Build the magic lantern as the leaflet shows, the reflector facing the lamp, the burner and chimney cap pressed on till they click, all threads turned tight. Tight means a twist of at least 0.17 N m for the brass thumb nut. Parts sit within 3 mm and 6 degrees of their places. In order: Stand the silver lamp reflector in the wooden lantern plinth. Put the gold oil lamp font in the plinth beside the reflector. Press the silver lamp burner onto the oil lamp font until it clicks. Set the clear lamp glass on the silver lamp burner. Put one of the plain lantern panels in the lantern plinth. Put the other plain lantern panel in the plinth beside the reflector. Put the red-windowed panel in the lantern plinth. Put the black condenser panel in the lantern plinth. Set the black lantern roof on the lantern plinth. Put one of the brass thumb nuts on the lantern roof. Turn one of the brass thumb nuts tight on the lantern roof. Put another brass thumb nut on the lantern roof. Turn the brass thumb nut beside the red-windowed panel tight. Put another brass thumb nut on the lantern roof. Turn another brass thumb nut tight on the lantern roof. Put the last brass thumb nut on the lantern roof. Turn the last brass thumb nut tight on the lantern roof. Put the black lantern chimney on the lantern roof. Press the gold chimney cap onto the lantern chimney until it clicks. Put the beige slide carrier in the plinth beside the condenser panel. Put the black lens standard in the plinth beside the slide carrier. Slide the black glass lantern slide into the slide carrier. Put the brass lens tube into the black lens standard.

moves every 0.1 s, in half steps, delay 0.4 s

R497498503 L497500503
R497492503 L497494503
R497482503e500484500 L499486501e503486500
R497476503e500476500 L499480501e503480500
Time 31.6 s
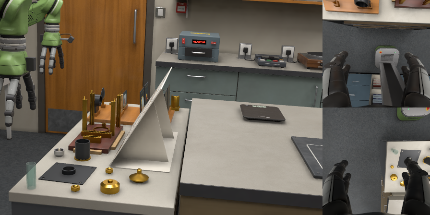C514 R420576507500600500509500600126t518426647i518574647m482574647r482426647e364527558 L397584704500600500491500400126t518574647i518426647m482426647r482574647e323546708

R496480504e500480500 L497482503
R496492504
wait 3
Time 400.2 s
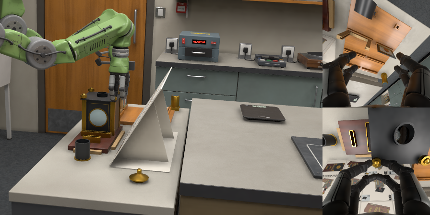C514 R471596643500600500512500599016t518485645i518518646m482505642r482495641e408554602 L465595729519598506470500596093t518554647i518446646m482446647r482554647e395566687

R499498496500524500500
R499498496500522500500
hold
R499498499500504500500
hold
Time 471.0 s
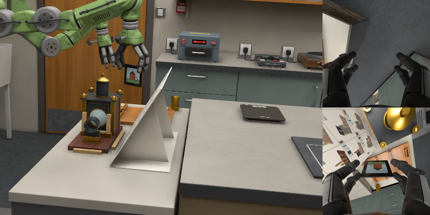C514 R479572670505599514409499541071t518454647i518542647m482549647r482453647e401530663 L441595822519598506471500596093t518554647i518446646m482446647r482554647e373571781

R449502395501482499500
R438512415500490500500e463518466
R432520440e456530482
R431534473e448534498
R434546498e443536511
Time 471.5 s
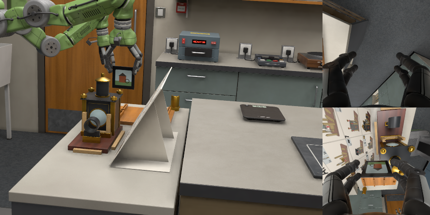C514 R471570639502598518401500511071t518454647i518542647m482549647r482453647e396526648 L441595822519598506471500596093t518554647i518446646m482446647r482554647e373571782

R446556514e453542515
R465558518e467540515
R482548513
R494530506
R497514503
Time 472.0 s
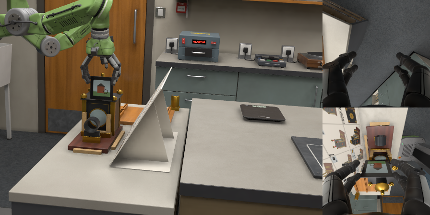C514 R454581631503598518401501510071t518454647i518542647m482549647r482453647e382536647 L440594822519598506471500596093t518554647i518446646m482446647r482554647e373571782

R496504501
hold
hold
hold
hold
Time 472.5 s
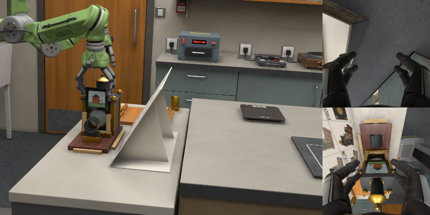C514 R452589633502598517400500510071t518454647i518542647m482549647r482453647e379541649 L441595822519598506471500596093t518554647i518446646m482446647r482554647e373572782

hold
R499498501
hold
hold
hold
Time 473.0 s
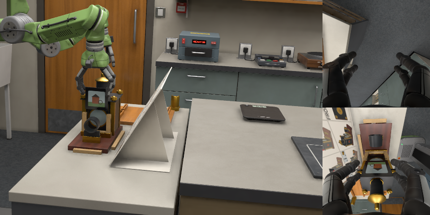C514 R452588633502598517401500510071t518454647i518542647m482549647r482453647e379541649 L441595822519598506471500596093t518554647i518446646m482446647r482554647e373572782

hold
R499502499
R499506499
R499506499
R499508499499500499500
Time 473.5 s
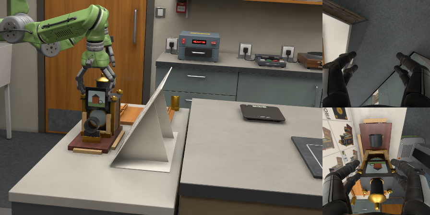C514 R452588634502598517401500510071t518454647i518542647m482549647r482453647e379541649 L441594822519598506471500596093t518554647i518446646m482446647r482554647e373572782

R497506497
R497506497
R499502499
hold
hold
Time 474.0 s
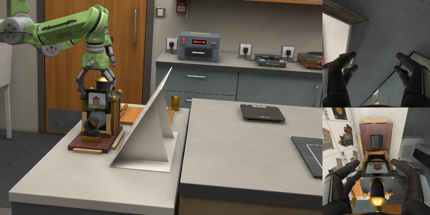C514 R452591633502599517400500510071t518454647i518542647m482549647r482453647e379542649 L441595822519598506471500596093t518554647i518446646m482446647r482554647e373572782

hold
hold
hold
hold
hold
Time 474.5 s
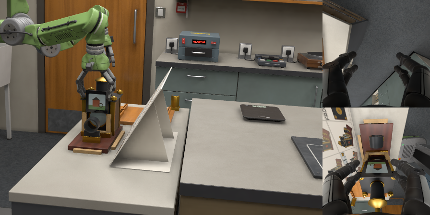C514 R452591633502599517401500510071t518454647i518542647m482549647r482453647e379542649 L441595822519598506471500596093t518554647i518446646m482446647r482554647e373572782

hold
hold
hold
hold
hold
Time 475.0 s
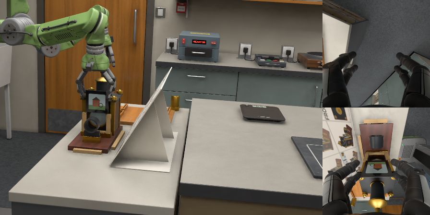C514 R452591633502599517401500510071t518454647i518542647m482549647r482453647e379542649 L441594822519598506471500596093t518554647i518446646m482446647r482554647e373572782

hold
R497500500
hold
R497502503
R497504503
